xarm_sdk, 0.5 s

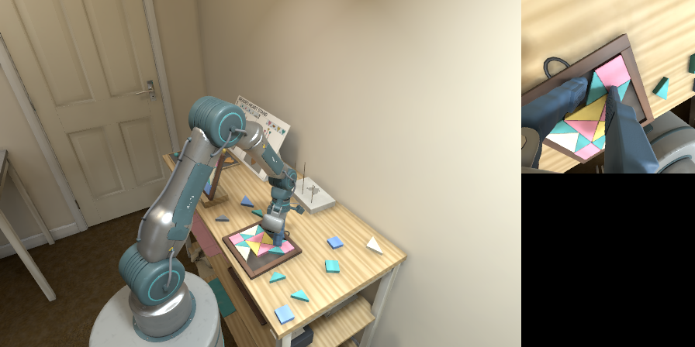R 454 -111 32, -26 -11 -96, -88 -37 28, 35. Base. Camera -205 -511 840, 68 49 -55, 58 -82 -1
arm.set_servo_cartesian([453.6, -111.3, 32.4, 163.5, 0.2, -67.2])
arm.set_gripper_position(327)
base.move(0.0, 0.0, 0.0)

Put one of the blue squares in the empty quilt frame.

arm.set_servo_cartesian([458.5, -116.6, 54.6, 163.6, 0.3, -69.0])
arm.set_gripper_position(460)
base.move(0.0, -0.1, 0.0)
